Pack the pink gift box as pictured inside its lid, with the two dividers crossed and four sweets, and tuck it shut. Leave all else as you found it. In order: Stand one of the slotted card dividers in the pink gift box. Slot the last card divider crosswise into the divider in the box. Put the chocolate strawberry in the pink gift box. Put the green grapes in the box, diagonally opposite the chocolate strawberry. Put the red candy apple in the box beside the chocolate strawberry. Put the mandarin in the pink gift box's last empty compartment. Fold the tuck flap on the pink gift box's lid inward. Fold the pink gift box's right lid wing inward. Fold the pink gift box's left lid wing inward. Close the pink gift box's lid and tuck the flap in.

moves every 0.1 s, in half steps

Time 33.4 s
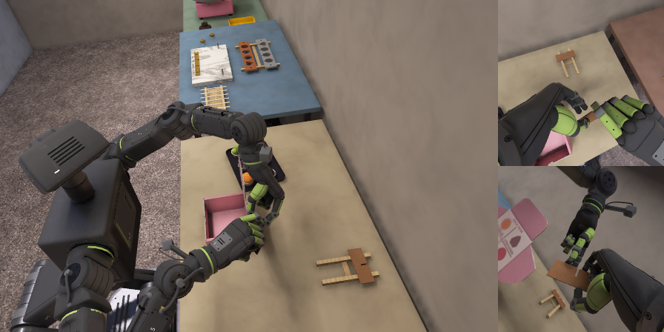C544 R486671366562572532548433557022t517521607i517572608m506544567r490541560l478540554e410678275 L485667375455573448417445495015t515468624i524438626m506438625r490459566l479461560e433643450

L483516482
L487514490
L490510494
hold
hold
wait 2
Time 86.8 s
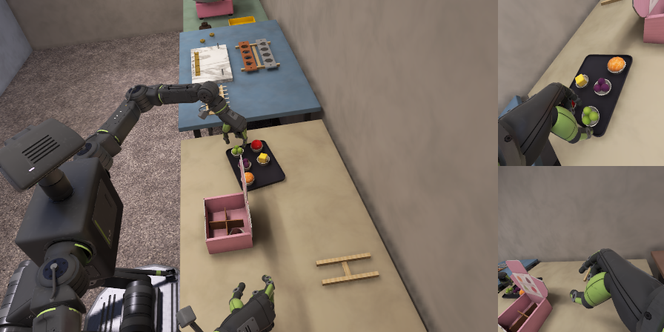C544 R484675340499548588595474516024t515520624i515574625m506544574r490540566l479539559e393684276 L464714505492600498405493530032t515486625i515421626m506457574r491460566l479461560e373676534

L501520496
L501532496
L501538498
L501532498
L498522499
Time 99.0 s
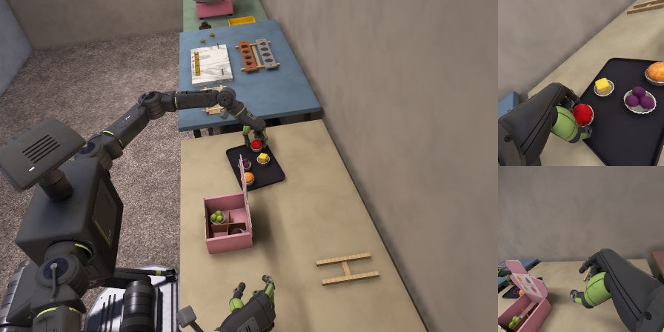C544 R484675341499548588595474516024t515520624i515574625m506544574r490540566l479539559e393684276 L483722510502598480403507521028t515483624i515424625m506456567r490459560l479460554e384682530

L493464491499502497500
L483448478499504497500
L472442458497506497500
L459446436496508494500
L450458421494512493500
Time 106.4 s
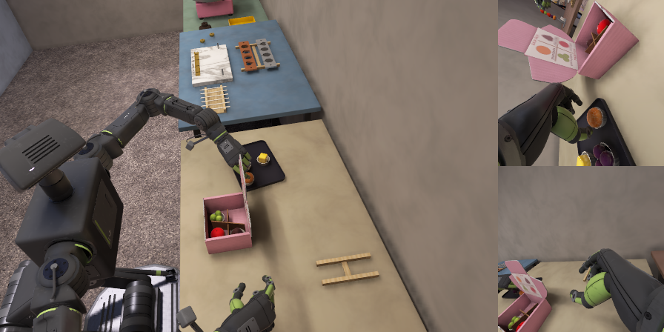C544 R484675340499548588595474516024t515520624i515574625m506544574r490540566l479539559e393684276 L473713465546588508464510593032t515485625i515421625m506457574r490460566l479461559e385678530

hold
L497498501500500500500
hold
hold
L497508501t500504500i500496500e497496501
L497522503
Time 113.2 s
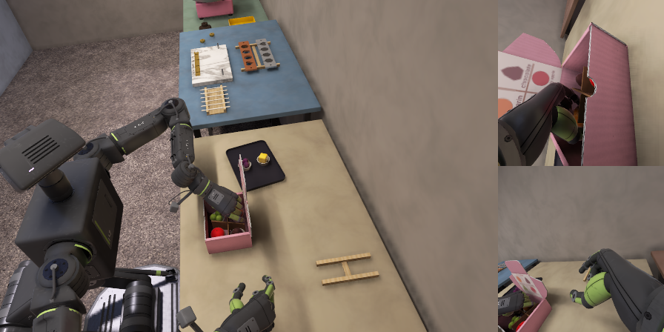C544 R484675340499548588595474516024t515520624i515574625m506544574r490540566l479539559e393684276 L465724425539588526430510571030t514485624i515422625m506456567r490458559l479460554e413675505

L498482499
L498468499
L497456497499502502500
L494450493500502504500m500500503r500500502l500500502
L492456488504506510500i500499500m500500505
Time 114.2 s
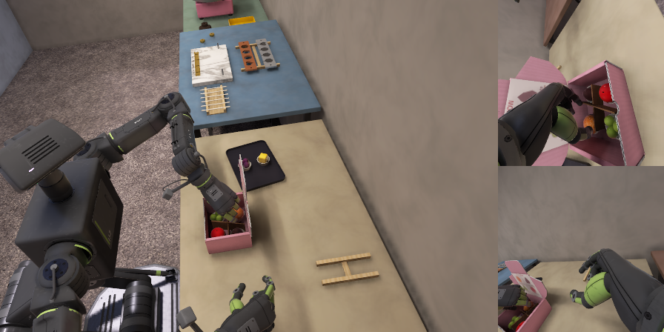C544 R484675340499548588595474516024t515520624i515574625m506544574r490540566l479539559e393684276 L461711418521592532440487579031t515485624i515422625m506457574r490458563l478460558e416664496

L489504485504506510500
L494504493
L496504499r500501501l501501501
hold
Lr500501501
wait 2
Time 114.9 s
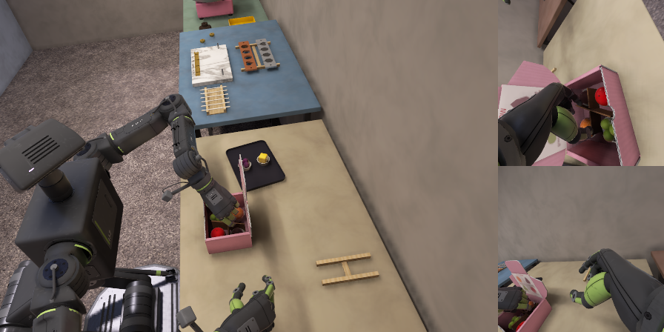C544 R484675340499548588595474516024t515520624i515574625m506544574r490540566l479539559e393684276 L460713416519593532442484580031t515485624i515422625m506457574r490460566l479461559e417664494

L499506502e501498498
L499514502e501500498
L499516502
L499514504
L496508509
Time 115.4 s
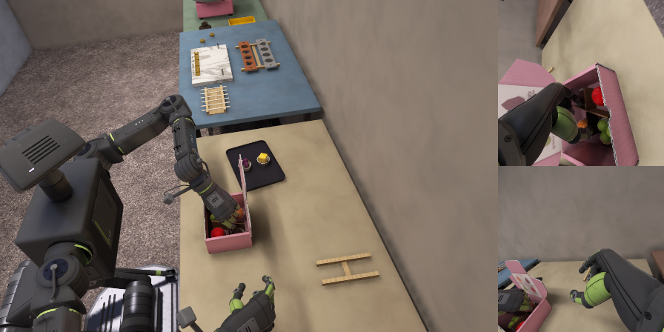C544 R484675340499548588595474516024t515520624i515574625m506544574r490540566l479539559e393684276 L460716416519593532442484580031t515485624i515422625m506457574r490460566l479461559e417665494

L497502514
L496498516
L496498516
L497498514
L496498511
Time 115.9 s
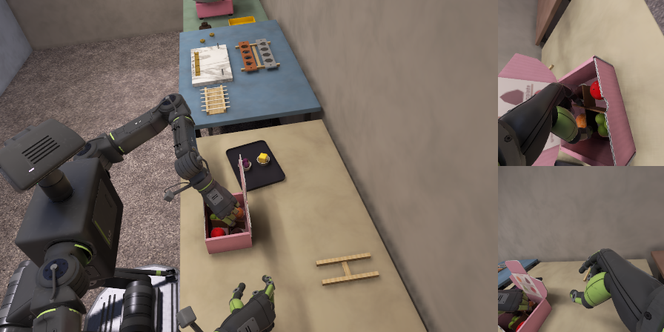C544 R484675340499548588595474516024t515520624i515574625m506544574r490540566l479539559e393684276 L459717419519593532442484580031t515485624i515422625m506457574r490460566l479461559e416665497

L498496506
L497492501
L496482499
L497470497
L496458499
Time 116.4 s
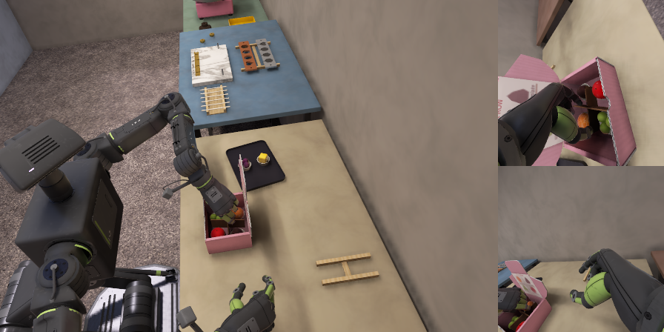C544 R484675340499548588595474516024t515520624i515574625m506544574r490540566l479539559e393684276 L459713419519593532442484580031t515485624i515422625m506457574r490460566l479461559e415664497

L491452501497500501500
L490456504
L491464507500500500500
L493480506
hold
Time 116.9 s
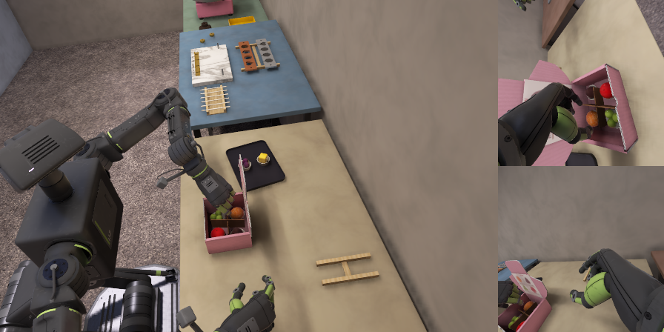C544 R484675340499548588595474516024t515520624i515574625m506544574r490540566l479539559e393684276 L457704420519593532442484580031t515485624i515422625m506457574r490460566l479461559e414660498

L497498501
hold
L500500500501500498500
L509508495508498490500
L519518490518496483500
L524526488523496481500e516482455
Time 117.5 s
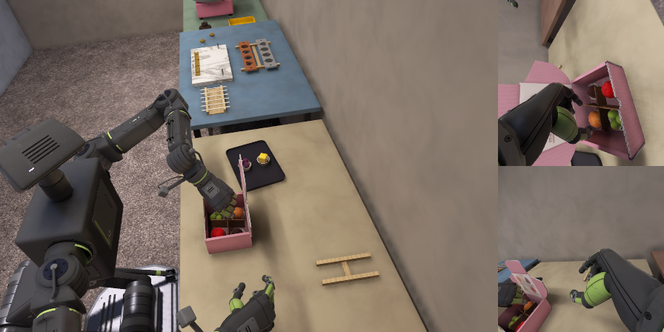C544 R484675340499548588595474516024t515520624i515574625m506544574r490540566l479539559e393684276 L461707419525588540439482577031t515485624i515422625m506457574r490460566l479461559e415659494

L523530490523494479500
L520532493522494479500
L515532495518496481500
L507530499513498490500
L501526503
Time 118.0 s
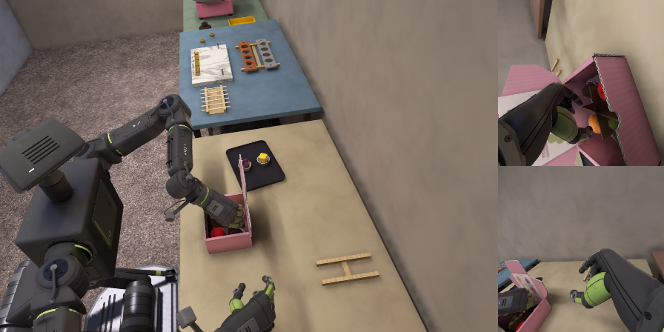C544 R484675340499548588595474516024t515520624i515574625m506544574r490540566l479539559e393684276 L465715417535576555433479572031t515485624i515422625m506457574r490460566l479461559e419658483

L499516508
L496506511
L495498513
L497496514
hold
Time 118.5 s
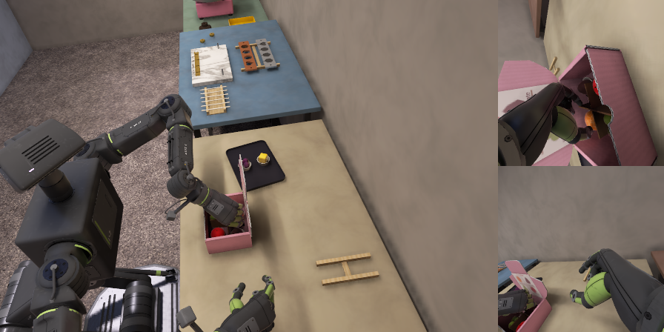C544 R484675340499548588595474516024t515520624i515574625m506544574r490540566l479539559e393684276 L465717420535576555434479572031t515485624i515422625m506457574r490460566l479461559e419659485

L497492501
L496480499
L494468498498500499500
L485456500490498504500
L477448504480496511500
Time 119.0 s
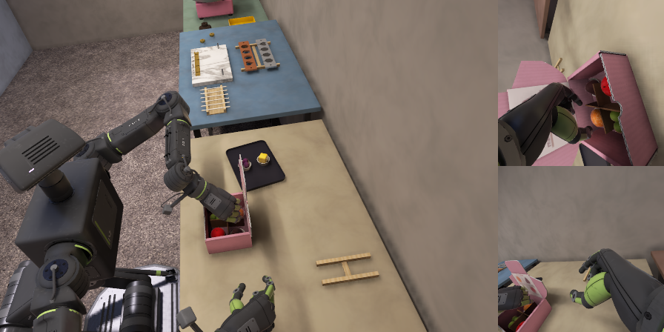C544 R484675340499548588595474516024t515520624i515574625m506544574r490540566l479539559e393684276 L463709420533580551433481572031t515485624i515422625m506457574r490460566l479461559e418657487

L472448506475494514500e480486533
L474458507476494512500e481490531
L483474504484498507500
L493490501494500504500
hold
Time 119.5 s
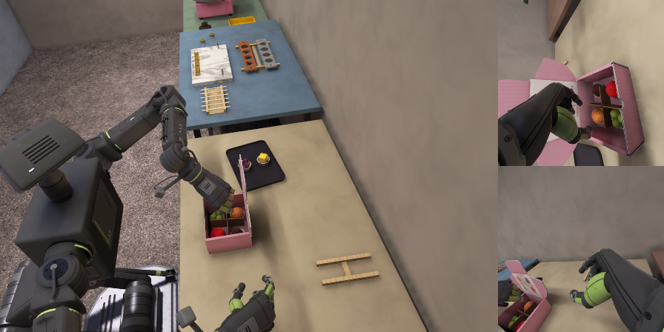C544 R484675340499548588595474516024t515520624i515574625m506544574r490540566l479539559e393684276 L459702420525588540433486573031t515485624i515422625m506457574r490460566l479461559e414655494

hold
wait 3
L499500502
hold
hold
hold
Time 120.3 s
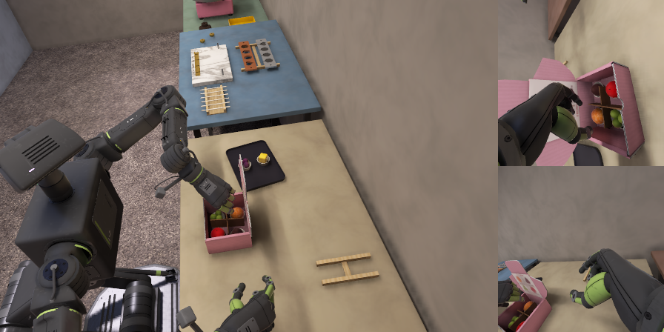C544 R484675340499548588595474516024t515520624i515574625m506544574r490540566l479539559e393684276 L459703420525588540433486573031t515485624i515422625m506457574r490460566l479461559e414655494

R497498514 L496478500495496502500t500498500i500501500
R496498526 L493456497488492504500t500494500i500506500m500500498r500500498l500500499
R494498543 L490432494480488507500t500499500i500501500m500500501r500500501l500500501
R495498554 L490416494474484511500t500495500i500505500m500500499r500500499l500500499
R496498559 L493410495471482512500t500501500i499500500m500500501r500500501l500500501
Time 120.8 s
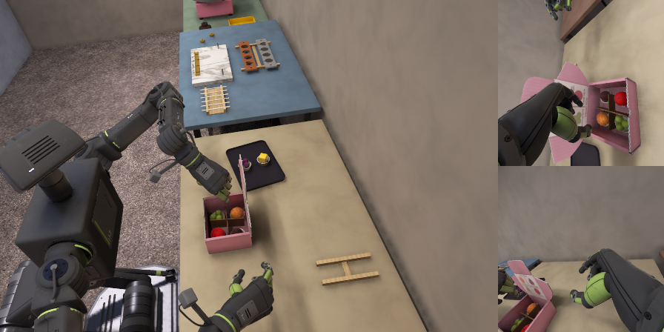C544 R483675350498548588595474516024t515520624i515574625m506544574r490540566l479539559e395684277 L457687418515595527426493567025t515481624i515426625m506457574r490460565l478461559e412652494

R494498558500502500500 L497416497471482512500t500496500i500504500m500500499r500500499l501500500e487476501
R494498558 L501424496471482514500t500501500i499500500m500500501r500500501
R494498558 L505428498469482513500t500499500i500500501
R493498560 L510434502471482512500i500499500
R493498560 L514440503471482512500
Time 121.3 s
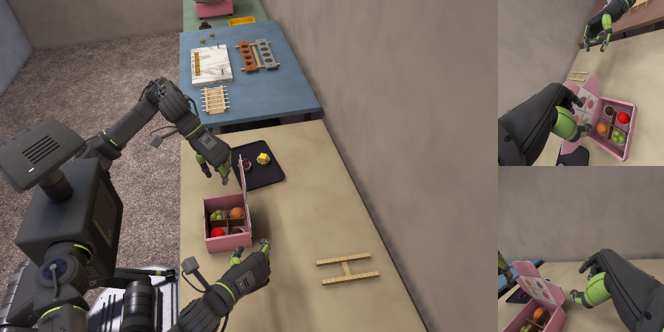C544 R482675366499548588595474515024t515520624i515574625m506544574r490540566l479539559e400684279 L458668416500600501416500554024t515480624i515426626m506457574r490460566l479461559e410648495

R496498559 L517446505471482512500
R496498559500502500500 L521450506471482512500
R494498558 L526456506471482512500
R494498558e527488518 L532464506471482512500
R494498558e529486518 L538470507471482512500
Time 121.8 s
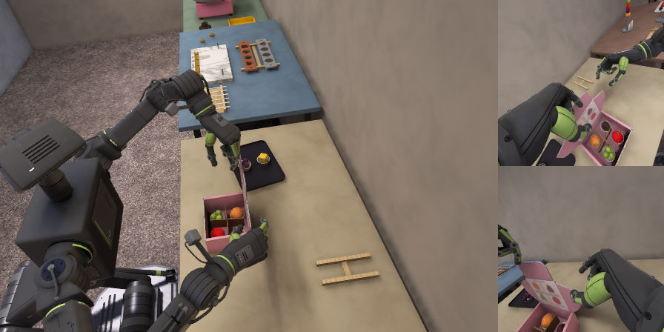C544 R481675382499548588595474515024t515520624i515574625m506544574r490540566l479539559e407682283 L466656416490596473408501539024t515480624i515426625m506457574r490460566l479461559e410649494

R494498558e527486518 L543478506471482512500
R494502553498502499500e529488520 L543494500477486510500
R494502552 L540510492483490506500
R495504550 L525524482490494503500
R493506549 L508534475e508512497
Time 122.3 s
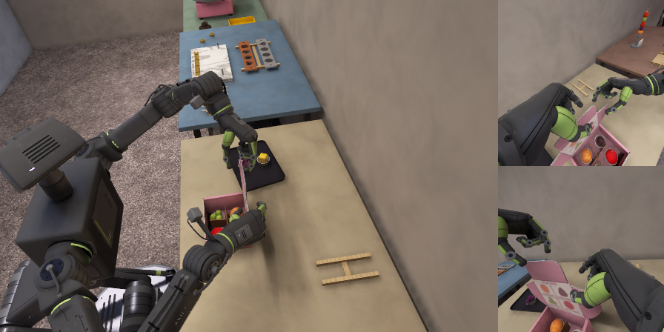C544 R480677396500549587596474515024t515520624i515574625m506544574r490540566l479539559e415680288 L475658413487589457404500529024t515480624i515426625m506457574r490460566l479461559e414653491

R492504546 L496536477
R494502543 L493528486
R497502529 L493518495
R498502514 L496508500
R498500506
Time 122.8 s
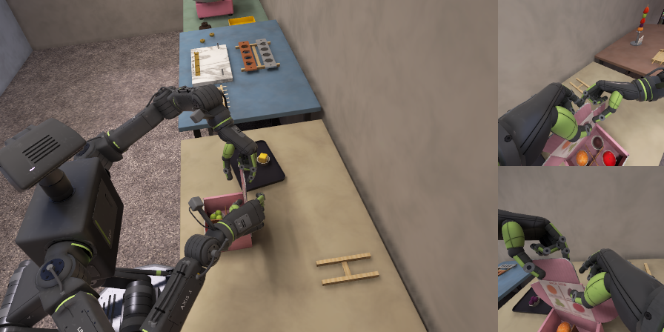C544 R480678403500549587596474515024t515520624i515574625m506544574r490540566l479539559e421679293 L475664410487589457404500529024t515480624i515426625m506457574r490460566l479461559e415655492

L496498500
hold
hold
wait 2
R499498502 L496496500
R499500502 L488496497
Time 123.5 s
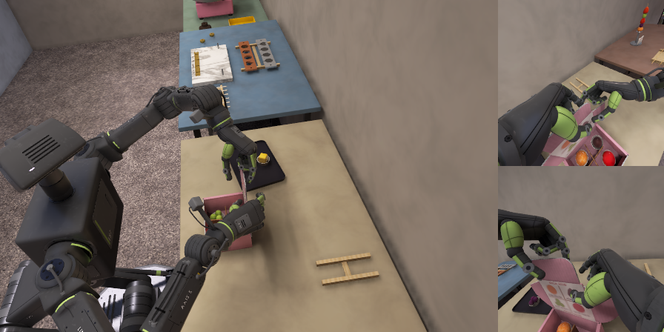C544 R480678403500549587596474515024t515520624i515574625m506544574r490540566l479539559e421680293 L474664409487589457404500529024t515480624i515426625m506457574r490460566l479461559e415655492

R493502501 L464498492
R485502500 L445500491499498502500
R481500499 L438502492
R483498500 L445506493500500500500
R491498501 L457512494e486496518
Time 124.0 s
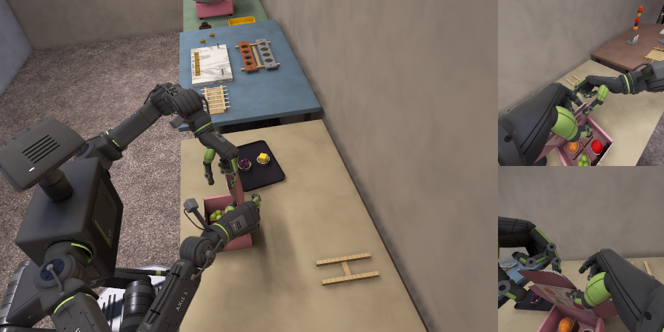C544 R476679403500549587595474515026t515517624i515574625m506544574r490540566l479539559e420680292 L461665407487589456404500528025t515480624i515424625m506457574r490460566l479461559e412655497

L467516495i500503500
Rt500504500 L471520497
Rt500506500 L475524498
R499500502t501507500 L479530498i501504500
R497502497t501508500 L484532498
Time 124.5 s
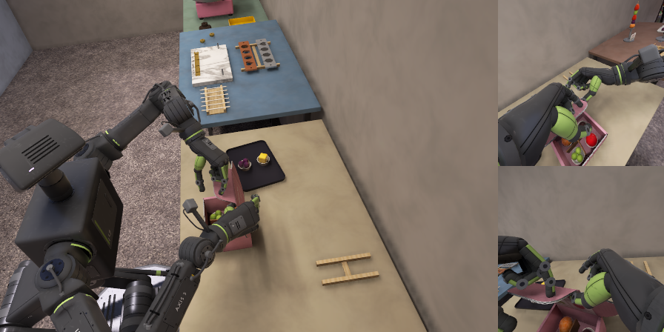C544 R476679403500549587595474515027t515517625i515574625m506544574r490540566l479539559e419680292 L455671406487589456404500528023t515480624i515426625m506457574r490460566l479461559e410655501

R495504485 L487534499i500503500
R496508473t500507499 L491536501
R500508457t499506499 L497536501
R504506448 L504534501i499501500
R506502448 L511532504i499500500
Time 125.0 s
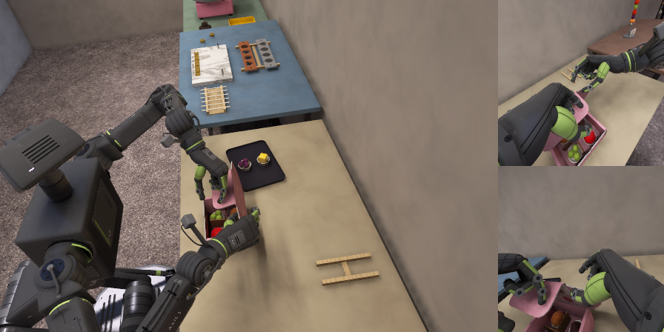C544 R476681392500549587596474514021t516523624i515574625m506544574r490540566l479539559e413682286 L454679406487589456404500529022t515480624i515429625m506457574r490460566l479461559e410659503

R506502453t499501499 L517528505i499499500
R508504460502496501500t499499500 L521522506i499498500
R506510470500494504500t500496500 L519516506
R504518484498492510500 L504500501i499497500
R503522499497488512500 L482488497497498501500
